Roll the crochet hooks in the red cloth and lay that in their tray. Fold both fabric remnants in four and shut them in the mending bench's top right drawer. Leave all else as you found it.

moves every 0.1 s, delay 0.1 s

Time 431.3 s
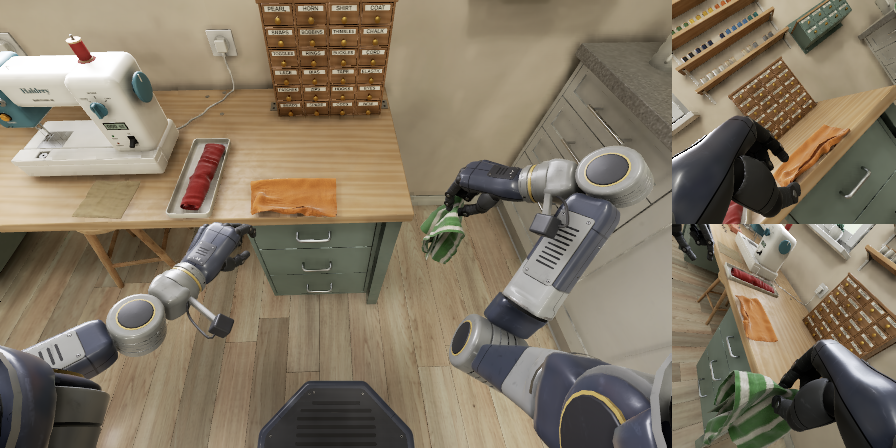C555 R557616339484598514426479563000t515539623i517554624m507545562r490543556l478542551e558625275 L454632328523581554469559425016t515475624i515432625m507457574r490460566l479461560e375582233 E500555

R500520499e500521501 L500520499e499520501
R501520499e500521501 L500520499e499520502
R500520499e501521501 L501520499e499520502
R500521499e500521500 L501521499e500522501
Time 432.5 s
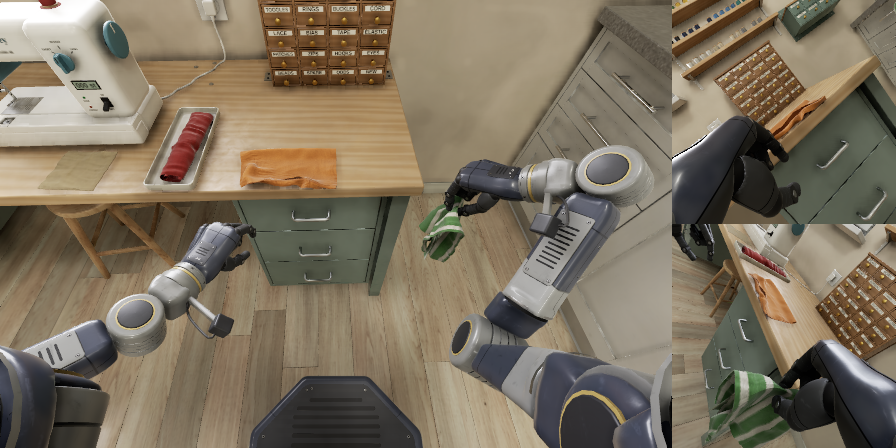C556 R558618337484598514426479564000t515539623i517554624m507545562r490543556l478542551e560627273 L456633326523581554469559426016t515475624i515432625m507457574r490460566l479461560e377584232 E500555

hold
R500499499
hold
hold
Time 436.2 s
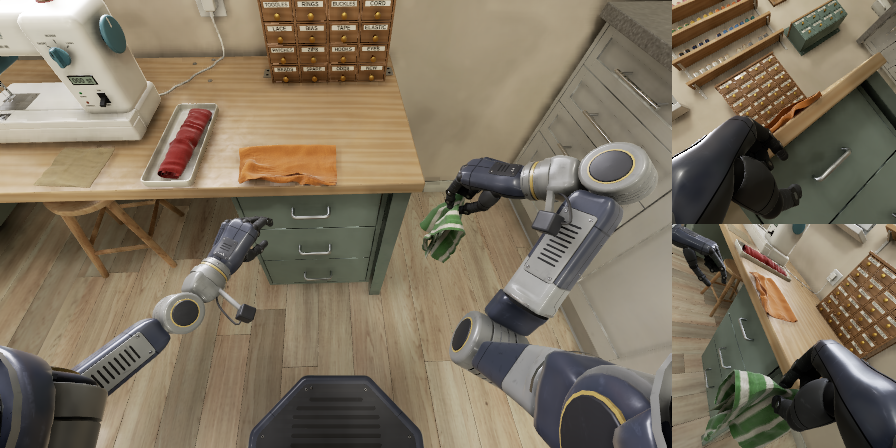C554 R559612341484598514426479564000t515539623i517554624m507545562r490543556l478542551e561623279 L463639344530569566470572438020t515477624i515429625m507457574r490460566l479461560e392604234 E500555

L514519518509499496500i500498500
L515520517509498496500
L516520516510497496500t500501500
L517521516510497496500
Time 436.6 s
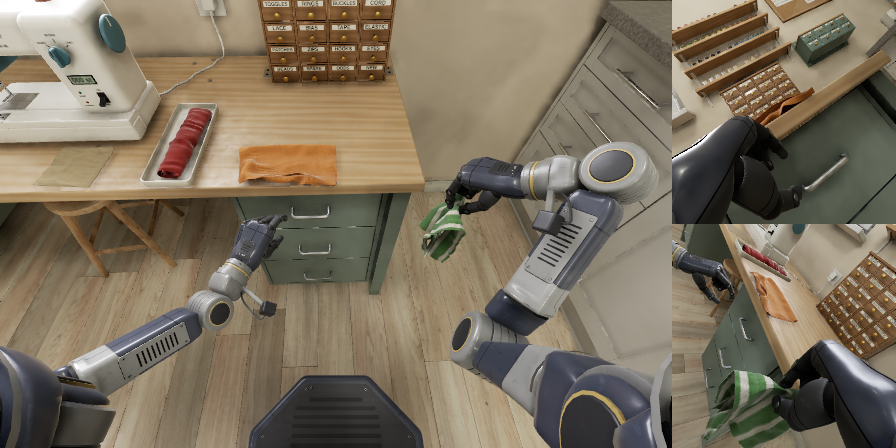C554 R559611341484598514426479564000t515539623i517554624m507545562r490543556l478542551e561623278 L469647353534557575476582448022t515479624i515427625m507457574r490460566l479461560e394607250 E500555

L518521515509497496500t500502500i500499500
L517518513508497497500
L514515510507497497500
L510512507505498498500
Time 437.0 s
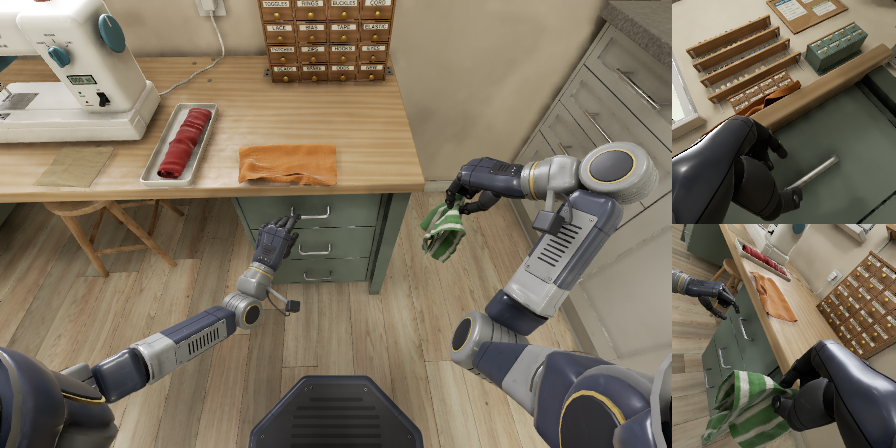C554 R559611341484598514426479564000t515539623i517554624m507545562r490543556l478542551e561623278 L477655359533545583483589458024t515480624i515426625m507457574r490460566l479461560e406617258 E500555

L507508505504498499500
L504504502
hold
hold
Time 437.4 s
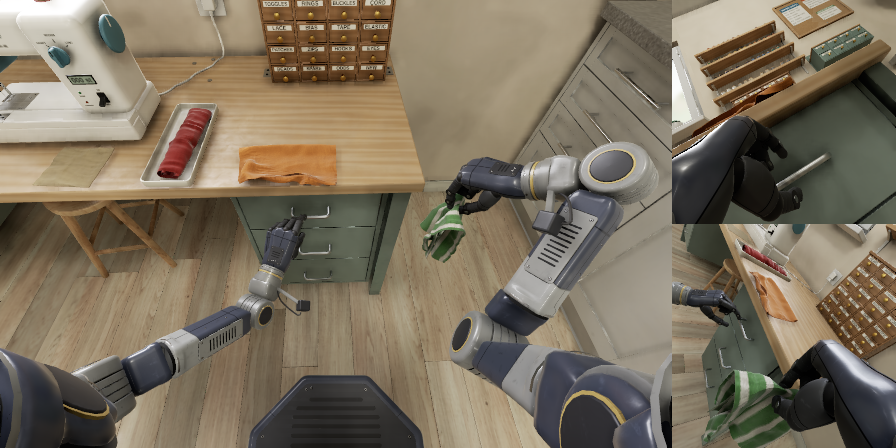C554 R559611341484598514426479564000t515539623i517554624m507545562r490543556l478542551e561623278 L480658361532541585485591462025t515481624i515426625m507457574r490460566l479461560e413620262 E500555

hold
hold
hold
L499499501
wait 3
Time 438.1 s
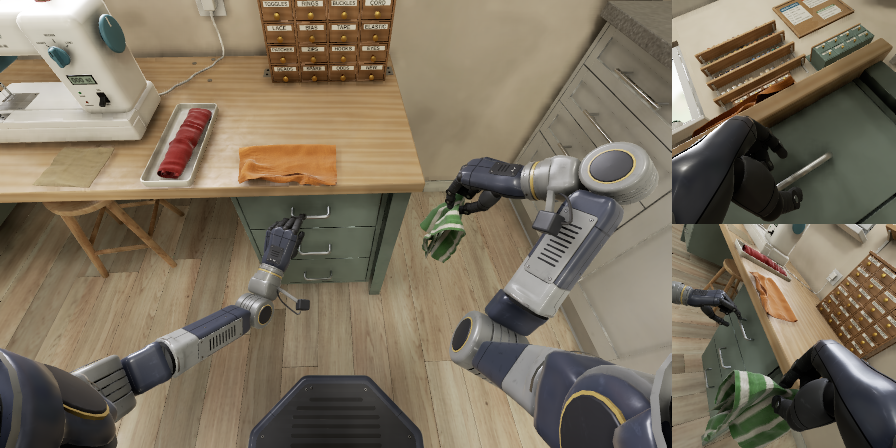C554 R559611341484598514426479564000t515539623i517554624m507545562r490543556l478542551e561623278 L479658362532541586485591462025t515481624i515426625m507457574r490460566l479461560e413620262 E500555

L501499500500499500500
L502499502500498499500
L504499504500497499500t500495500i500505500r500500499l500500499
L505500507500495500500t500498500i500502500r500499500l500499500
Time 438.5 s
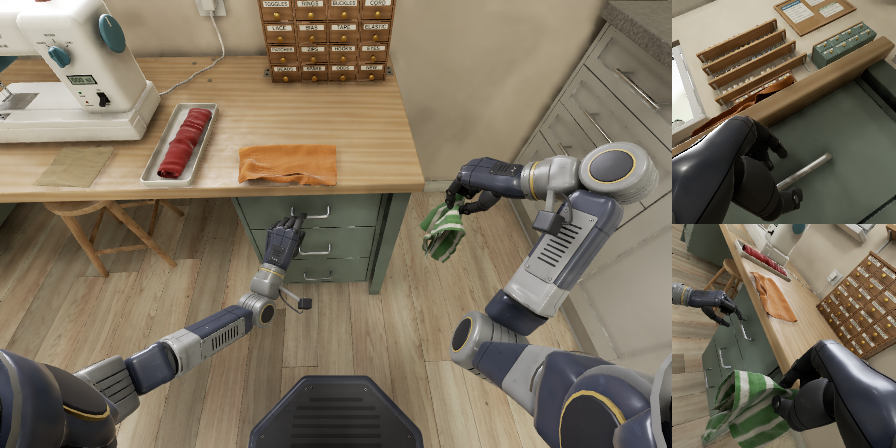C554 R559611341484598514426479564000t515539623i517554624m507545562r490543556l478542551e561623278 L480658363531540586487591462024t515481624i515426625m507457574r490460566l479461560e414621262 E500555

L506501508500494500500t500495500i500505500r500500499l500500499
L506501509500493500500t500501500i499500500r500500501l500500501
L506501509500493500500t500497500i500504500r500500499l500500499
L505502509500493500500t500501500i500499500r500500501l500500501
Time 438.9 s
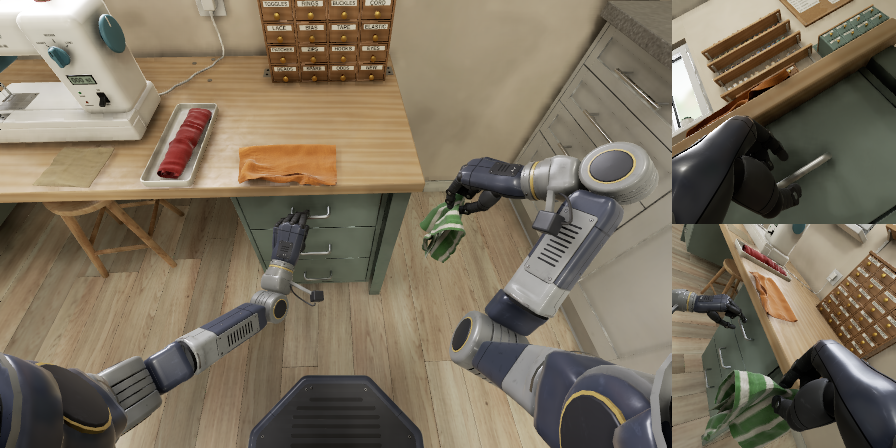C554 R559611341484598514426479564000t515539623i517554624m507545562r490543556l478542551e561623278 L482659367523541589490591461019t515477624i515430625m507457574r490460566l479461560e421624262 E500555

L503503509500495500500
L503503508
L501503508
L501503508
